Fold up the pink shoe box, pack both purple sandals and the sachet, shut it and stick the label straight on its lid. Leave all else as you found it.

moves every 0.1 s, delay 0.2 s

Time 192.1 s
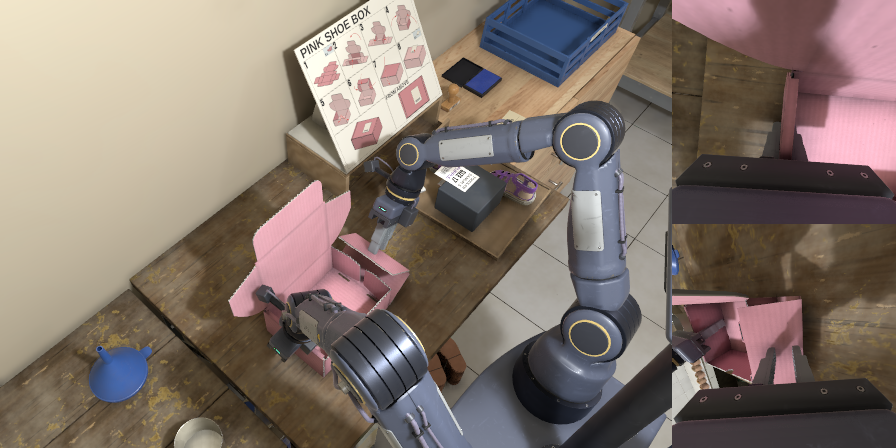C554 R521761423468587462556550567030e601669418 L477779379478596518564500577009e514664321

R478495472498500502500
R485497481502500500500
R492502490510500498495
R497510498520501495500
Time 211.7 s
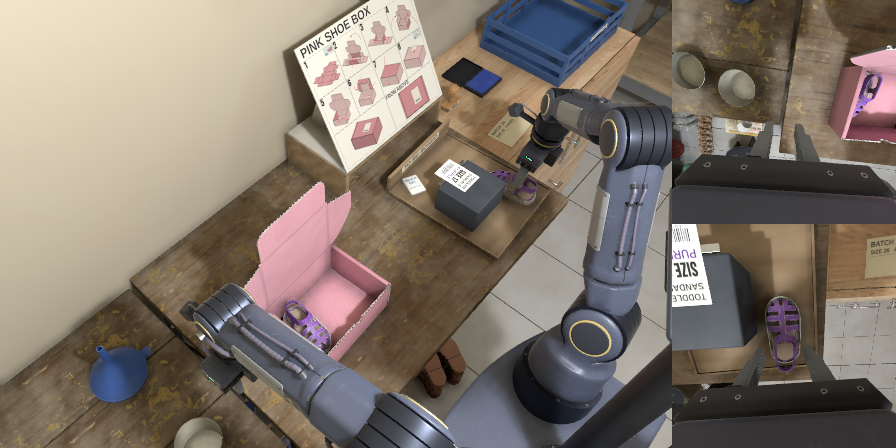C554 R610766478493600506564500577056e614662411 L464741345500600500563500578030e518658294

R499506500
hold
hold
R501499499500500500460
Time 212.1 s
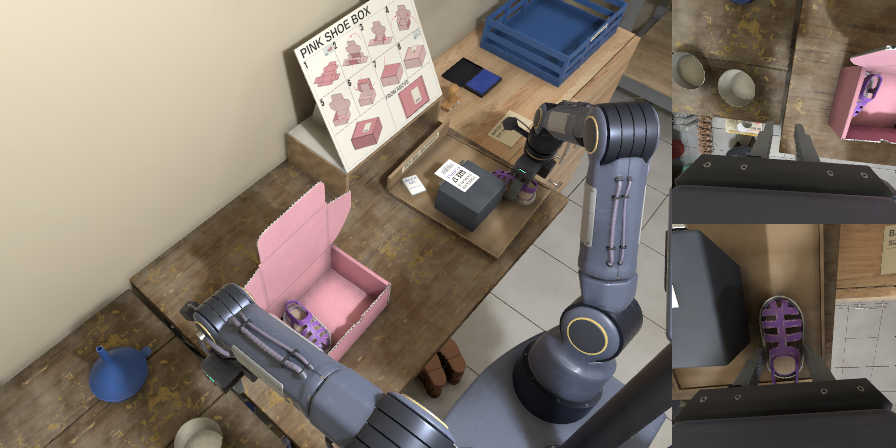C554 R610775479493600505564500577056e611665416 L464741345500600500563500577030e518658294

R501499499500500500460
R501499499500500500460
hold
R500499499500500500460
R500500499500500500490
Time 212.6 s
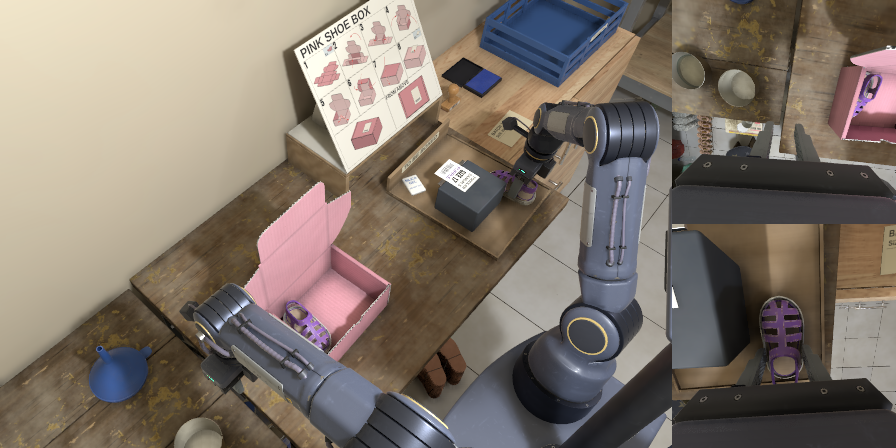C554 R610774479493600505564500577044e611665416 L464741345500600500563500578030e518658294

R500500499500500500490
R501500499500500500490
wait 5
R500473499
R499447499
R495434496
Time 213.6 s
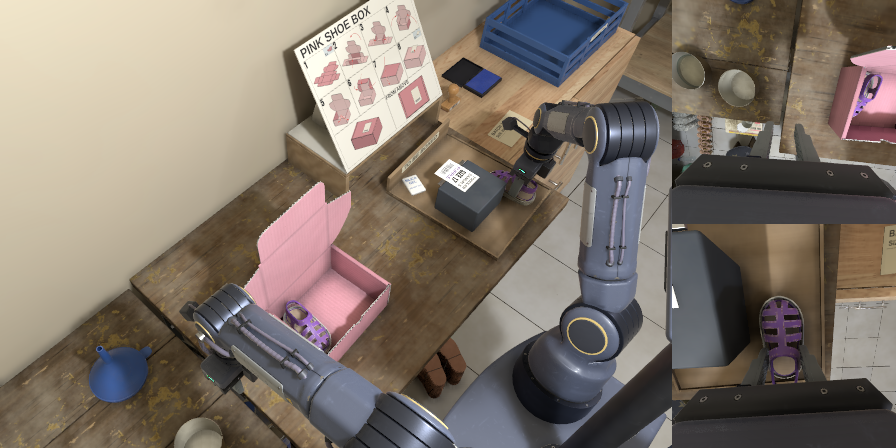C554 R610774479493600505564500577042e611665416 L464741345500600500563500578030e518658294

R488439492e516486470
R471459482
R454480472
R445493466
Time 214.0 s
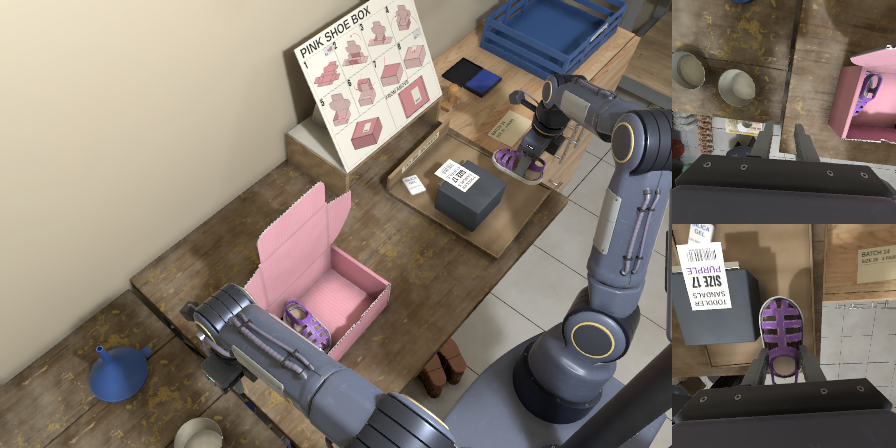C554 R608752477493600506564500577042e619659404 L464741345500600500563500578030e518658294

R445497466500499500500
R445498465
R445499465
R444500464
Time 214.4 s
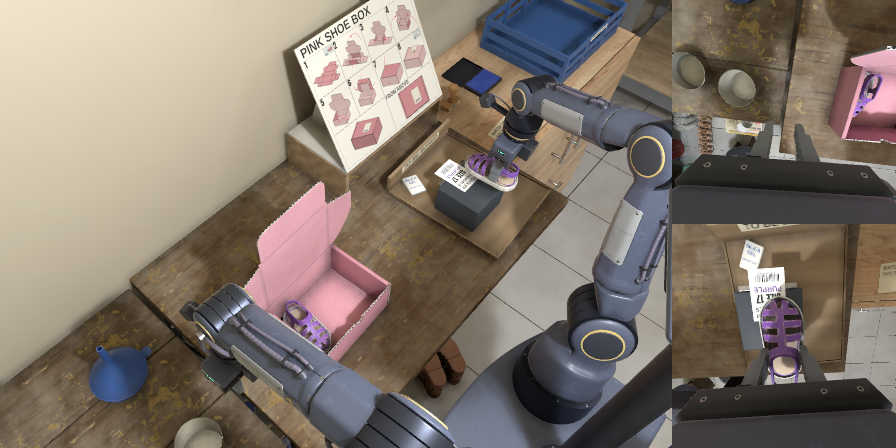C554 R587747465494600506564500577042e621656397 L464741345500600500563500578030e518658294

R445499465e475498492
R446499466
R445499466
R445500465
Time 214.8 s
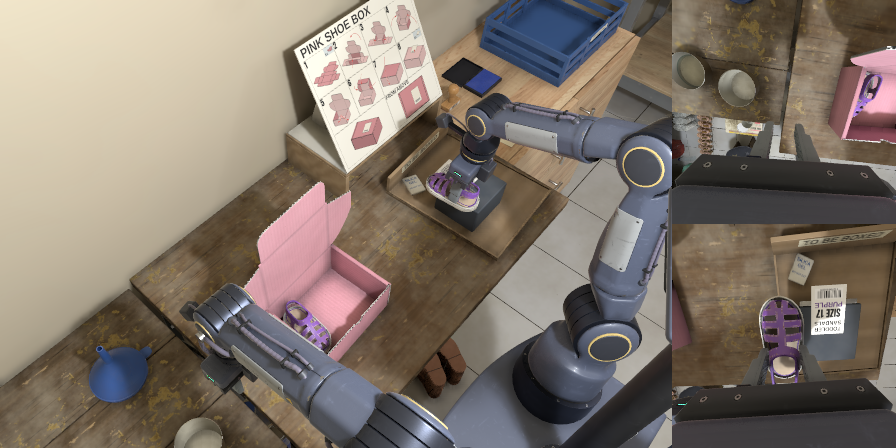C554 R564747450494600506564499577042e615655394 L464741345500600500563500578030e518658294

R446500465
R448500461
R451500458
R453500455
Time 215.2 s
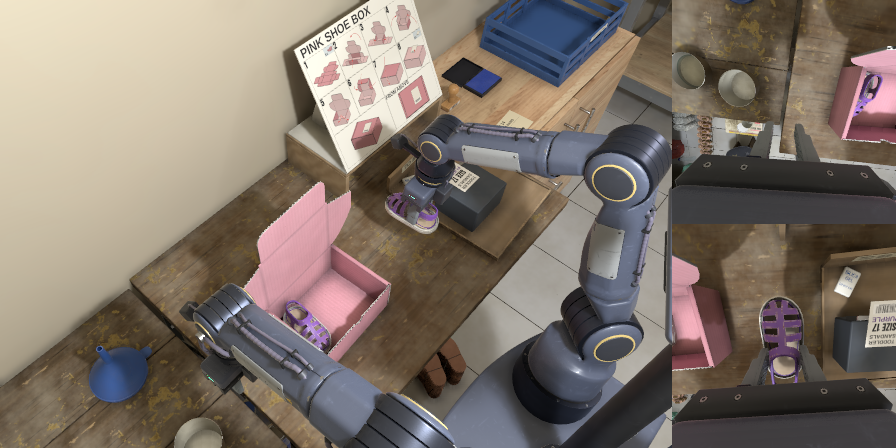C554 R541747436494600506564499577042e601656389 L463741345500600500563500578030e518658294

R454502454e469507479
R456505454e468509477
R460511456
R471529467
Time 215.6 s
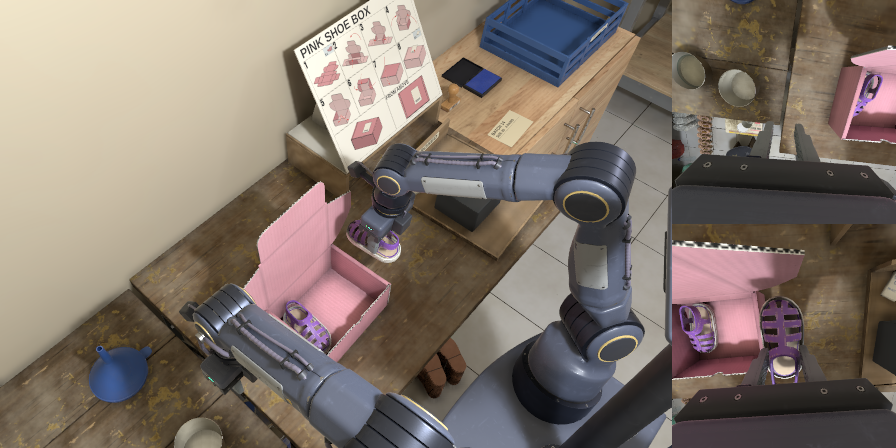C554 R521747418494600506564499577042e589658382 L463741345500600500563500578030e518658294

R483548481
R494555493
R500551499
R502536501
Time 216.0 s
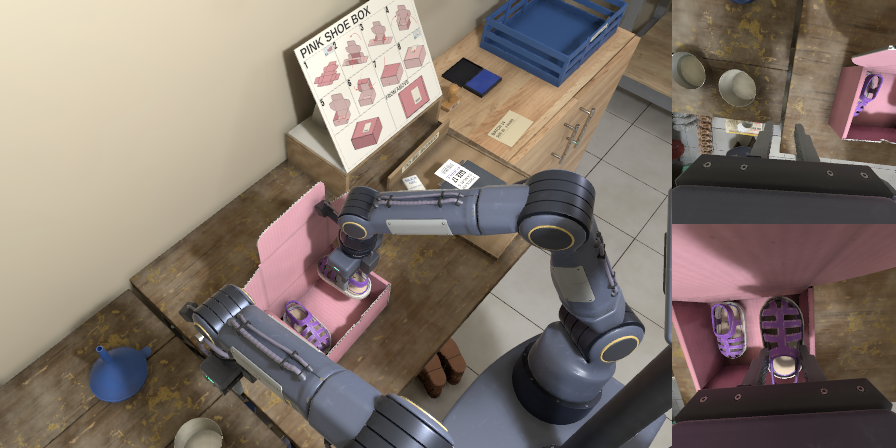C554 R507759404494600506563499577042e576663376 L463741345500600500563500578030e518658294

R503521501500499501510
R502509500500499500509
R502502500500500500500
hold
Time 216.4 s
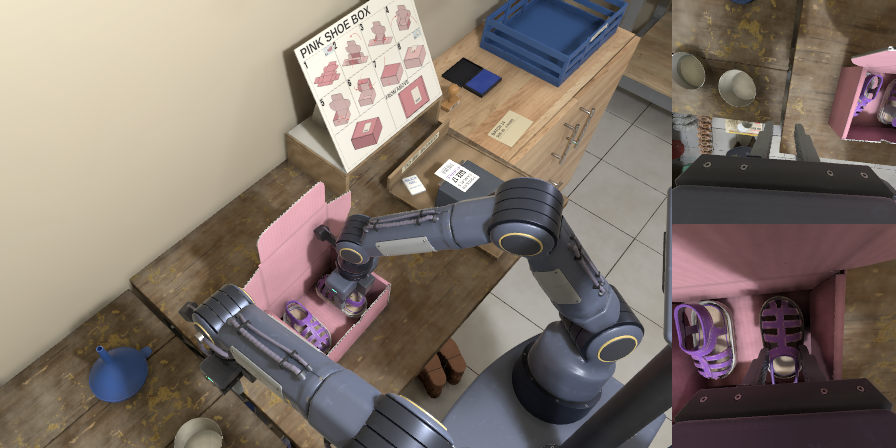C554 R507775403493600505563500578042e568668377 L463741345500600500563500577030e518658294

hold
R501499501
hold
hold
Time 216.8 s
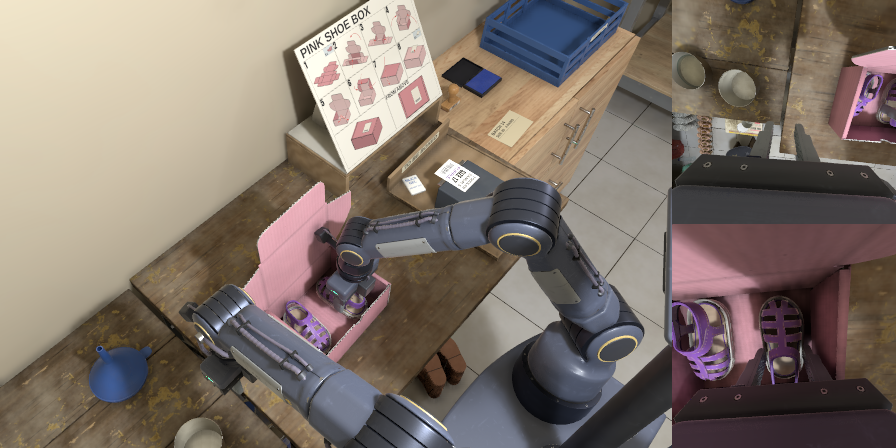C554 R507776403494600505563500578051e568668377 L463741345500600500563500578030e518658294

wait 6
R502500501
hold
hold
hold
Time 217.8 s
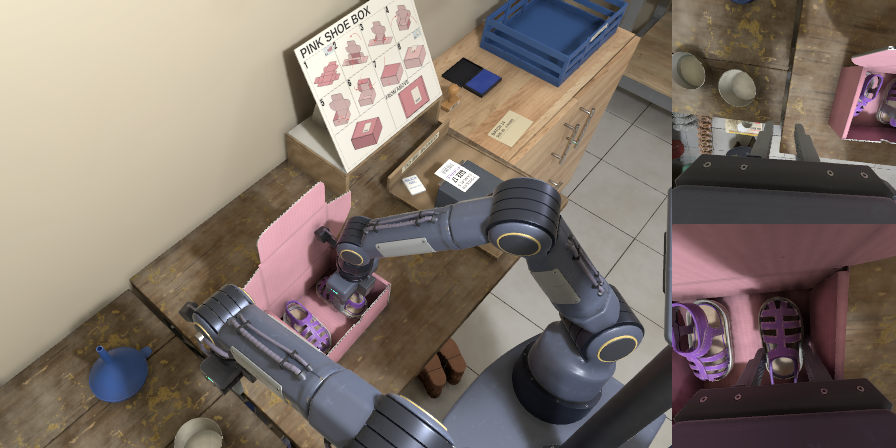C554 R507776404494600505563500578051e568668377 L463741345500600500563500578030e518658294

R500476499500500500503
R497456497500501500500
R482460488500503501500
R465480478500506500500e482511481
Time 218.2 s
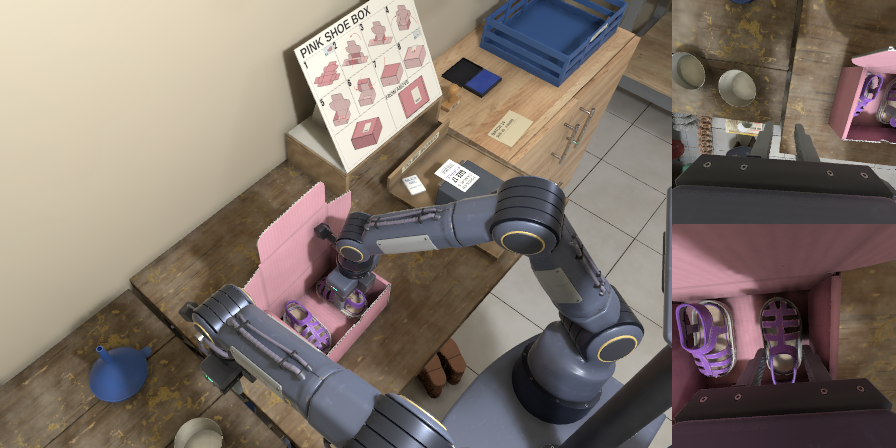C554 R507770404494600505563500577051e569667377 L463742345500600500563500578030e518658294

R453494471500508499500
R453501471500509500500
R465517477500507501500
R478532485500504501500
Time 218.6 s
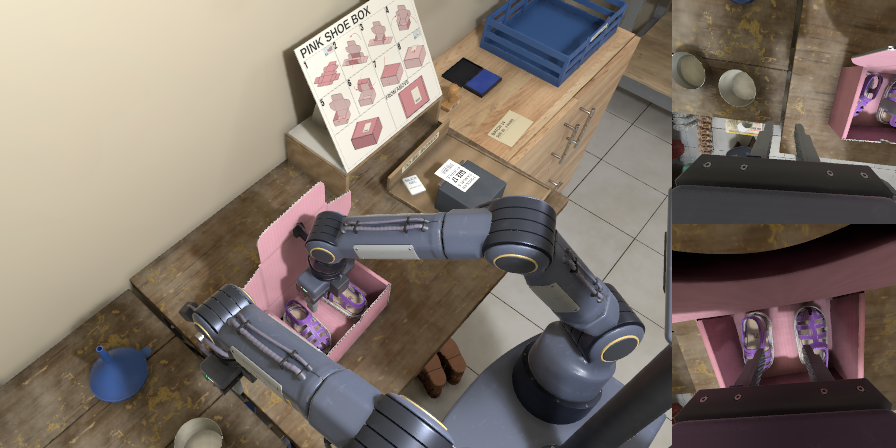C554 R492762395495600506570499572054e566670370 L463742345500600500563500578030e518658294

R490535493
R497525498
R501513500
hold
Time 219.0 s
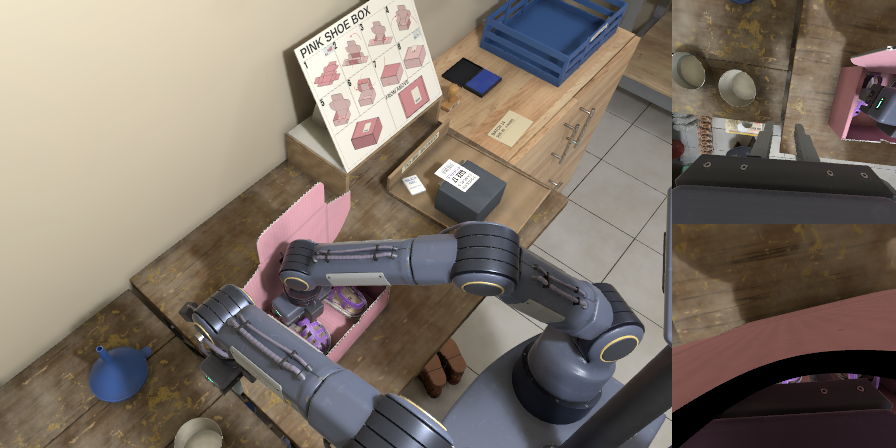C554 R484774389495600506574500568054e555680367 L463742345500600500563500577030e518658294

hold
R501499500500500500460
R501500500500500500460
R502500501500501500460
hold
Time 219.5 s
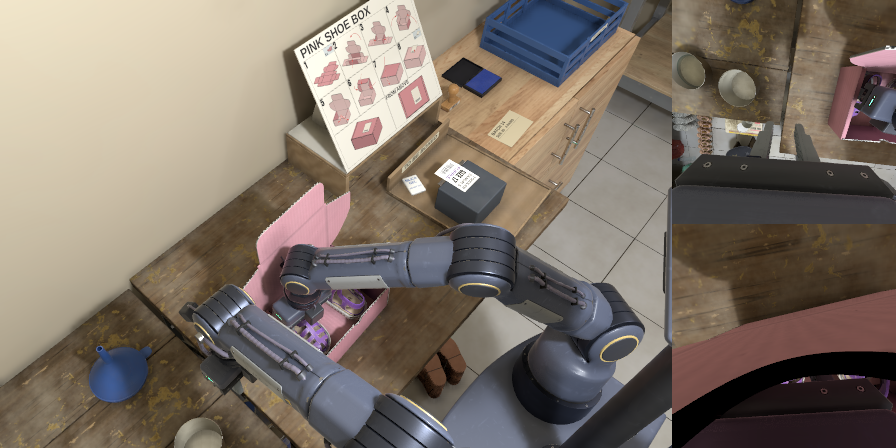C554 R484776389494600506574500568054e554681367 L463741345500600500563500578030e518658294

R501499500500500500460
R501499500500499500490
R501499500500500500490
R502499500500500500490
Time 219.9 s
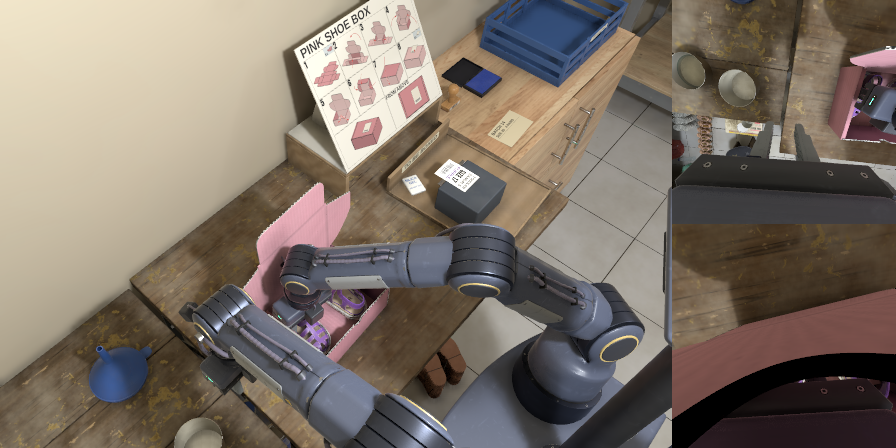C554 R484776389495600506574500567042e554681367 L463741345500600500563500578030e518658294

hold
hold
R501499500
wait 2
R502498500500496501500
R502498499500491501500
R503499499500489500500
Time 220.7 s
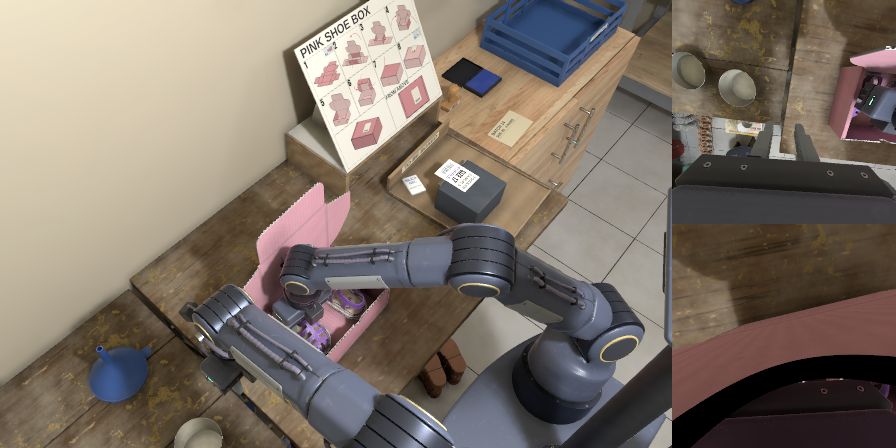C554 R484776389495600506574500568042e554681367 L463741345500600500563500578030e518658294

R503500498500490500510
R502499499500494500509
hold
hold
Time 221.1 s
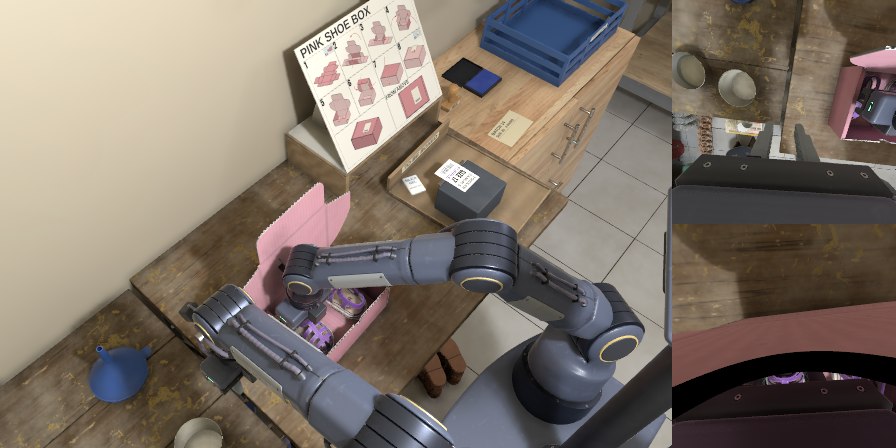C554 R484776389493600506564500577042e555680368 L463741345500600500563500578030e518658294

hold
hold
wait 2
R502474500
R503448501500500500503
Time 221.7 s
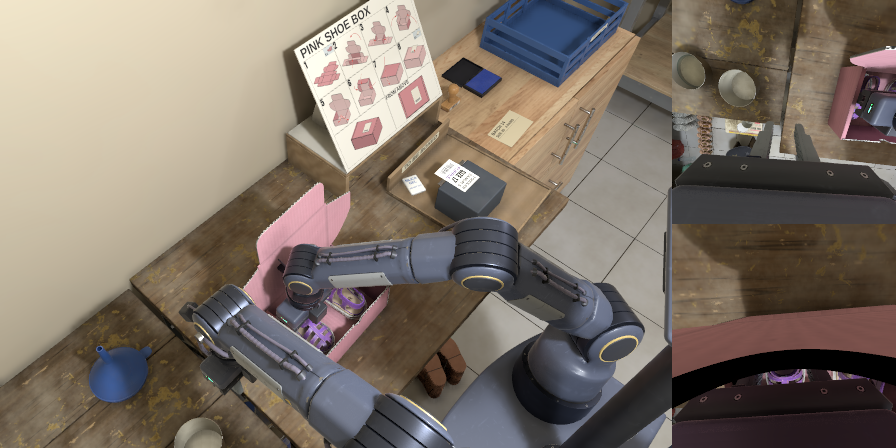C554 R484776389493600506563500578051e555680369 L463741345500600500563500578030e518658294

R509437508
R520446517500501500500
R533464529500502499500e528478511
R543482538499503499500e529479514
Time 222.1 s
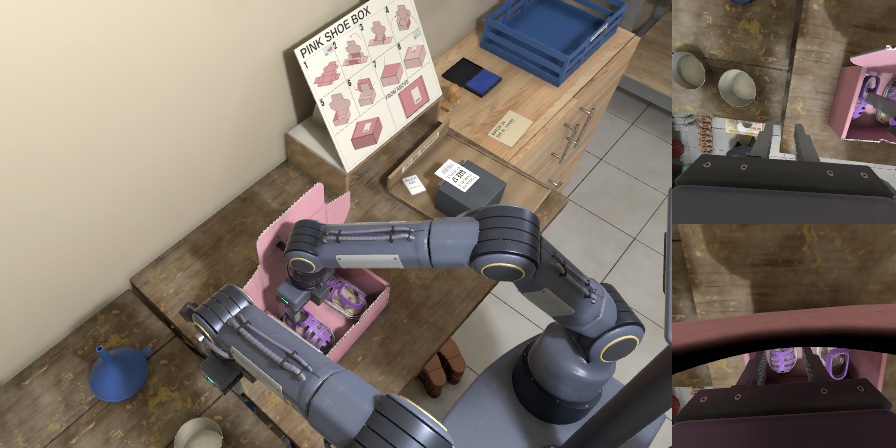C554 R486757391493600506563500578051e561673369 L463741345500600500563500578030e518658294

R548494544499504499500
R549497545500504500500
R549498544500503500500
R549498544500503499500
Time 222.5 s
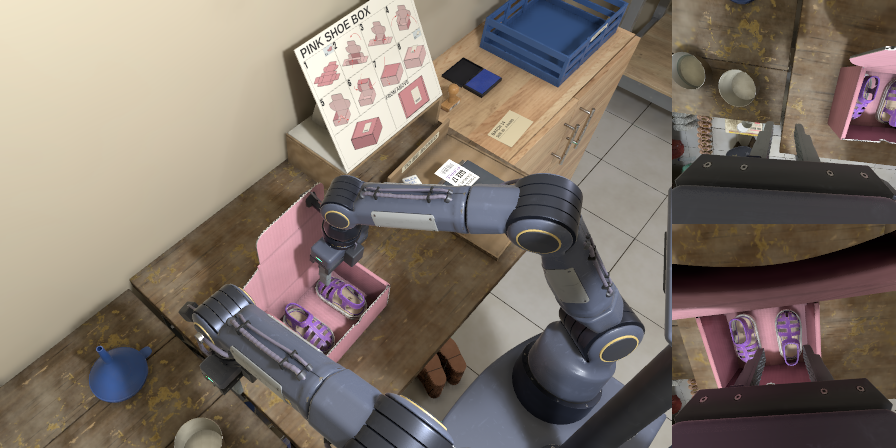C554 R503750407494600505566500575054e574664376 L463741345500600500563500577030e518658294

R549498544500503499500
R547499545500504499500
R544500549499506499500
R538502552499508499500
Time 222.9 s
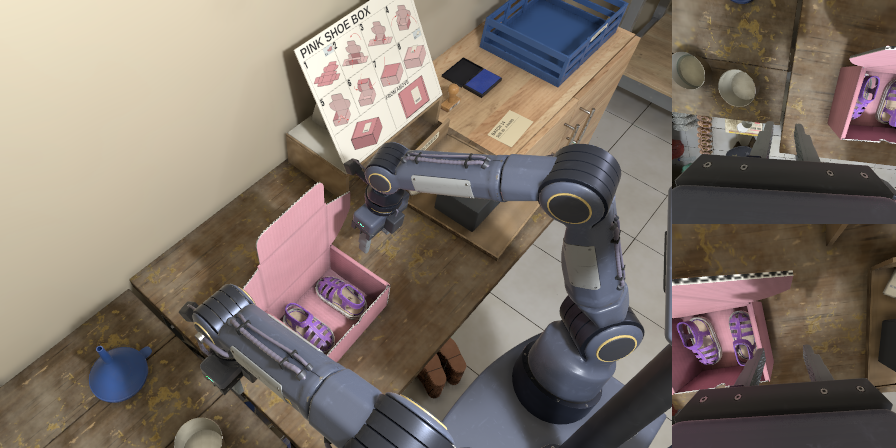C554 R523749425495600505569500572054e586659384 L463741345500600500563500577030e518658294

R530504555499510499500e495508521
R525506560499512498500
R520507559498512498500
R518507559498513499500
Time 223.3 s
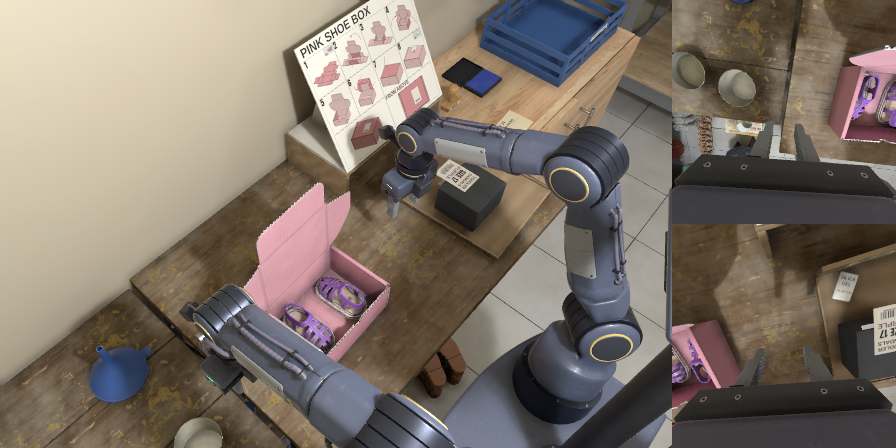C554 R537751448497600503578500563054e591659393 L464741345500600500563500578030e518658294

R517506555499512499500
R515506548499511499500
R512505538499509499500
R509503528500506500500
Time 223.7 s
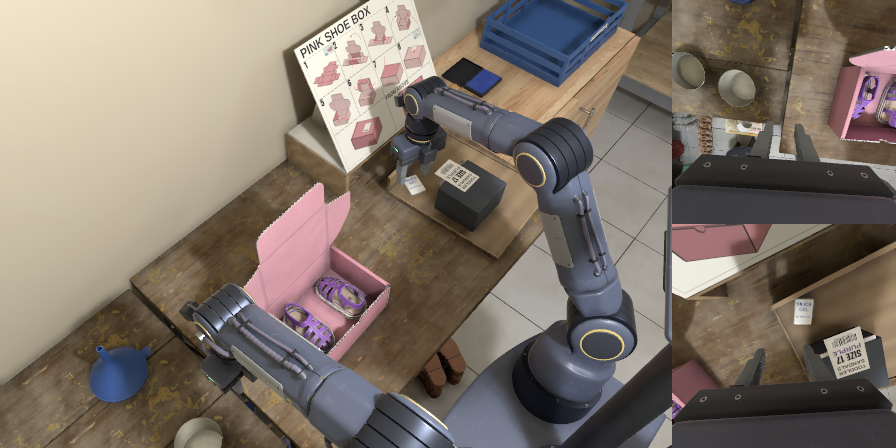C554 R544754471499600501588500548054e584668406 L463741345500600500563500577030e518658294

R506501518500504500500
R504500511
R502500504
R501500501
